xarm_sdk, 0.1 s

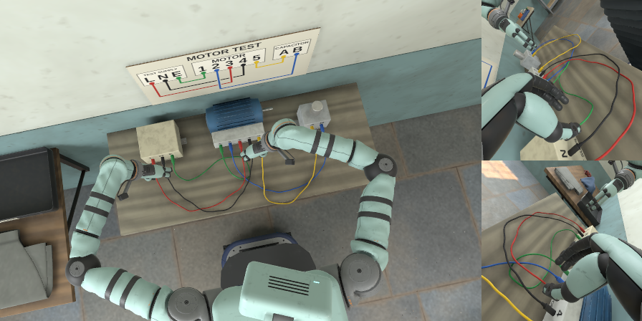R 476 -35 171, 1 0 -100, 0 100 0, 31, tips 13 17 104, 17 61 105, 3 61 105. L 474 290 171, 1 1 -100, -1 100 1, 32, tips 13 -17 104, 18 -61 105, 3 -61 106. Base. Camera 196 33 1485, 21 -1 -98, -20 -98 -3
right.set_servo_cartesian([475.9, -35.3, 170.7, -179.8, 0.6, 179.9])
right.set_gripper_position(331)
right.move_thumb(12.8, 17.3, 104.4)
right.move_index(17.4, 61.2, 105.1)
right.move_middle(3.3, 61.4, 105.1)
left.set_servo_cartesian([474.2, 289.7, 170.5, 179.6, 0.6, -179.6])
left.set_gripper_position(334)
left.move_thumb(13.3, -17.2, 104.2)
left.move_index(18.1, -61.5, 105.1)
left.move_middle(2.9, -61.5, 105.6)
base.move(0.0, 0.0, 0.0)

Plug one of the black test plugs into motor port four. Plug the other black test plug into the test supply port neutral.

right.set_servo_cartesian([445.0, -35.0, 201.0, -179.8, 0.0, 180.1])
right.set_gripper_position(330)
right.move_thumb(13.0, 17.2, 104.4)
right.move_index(17.4, 60.9, 105.1)
right.move_middle(3.3, 61.3, 105.1)
left.set_servo_cartesian([442.6, 289.9, 200.7, 180.0, 0.0, -179.7])
left.set_gripper_position(330)
left.move_thumb(13.1, -17.0, 104.2)
left.move_index(18.0, -60.7, 105.1)
left.move_middle(3.0, -61.5, 105.5)
base.move(0.1, 0.0, 0.0)
